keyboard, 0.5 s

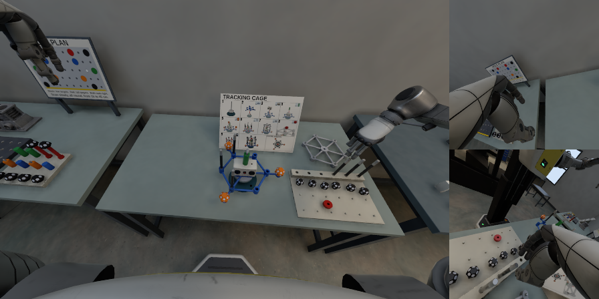R 534 501 397, 0 100 -1, -91 0 -42, 26, tips 15 30 134, 25 71 135, 7 72 135, -11 43 72. L -403 168 384, 0 100 0, 47 0 -89, 35, tips 13 -16 134, 16 -87 136, 7 -47 80, -11 -43 71. Base. Camera 1480, 0 77 64, 100 0 0

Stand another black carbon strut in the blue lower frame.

R> a1 f33
